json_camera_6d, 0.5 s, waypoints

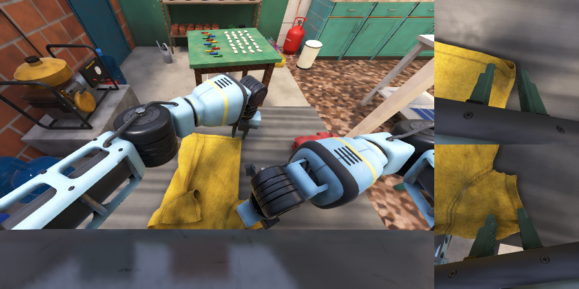R 104 206 424, 0 59 81, 89 -37 27, 29. L 89 -39 600, -6 57 82, 99 14 -3, 32. Base. Head 0 54. Camera 503, 0 -59 -81
{"right": {"position": [0.104, 0.206, 0.424], "rotation": [-0.463, -0.713, 0.526, 0.886, -0.374, 0.273], "gripper": 0.029}, "left": {"position": [0.089, -0.039, 0.600], "rotation": [0.128, -0.807, 0.577, 0.990, 0.139, -0.025], "gripper": 0.032}, "base": [0.000, 0.000, 0.000], "head": [0.001, 0.944]}

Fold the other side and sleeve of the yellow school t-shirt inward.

{"right": {"position": [0.100, 0.219, 0.438], "rotation": [-0.471, -0.707, 0.528, 0.882, -0.373, 0.287], "gripper": 0.029}, "left": {"position": [0.088, -0.019, 0.612], "rotation": [0.128, -0.801, 0.585, 0.989, 0.144, -0.020], "gripper": 0.032}, "base": [0.000, 0.000, 0.000], "head": [0.001, 0.941]}
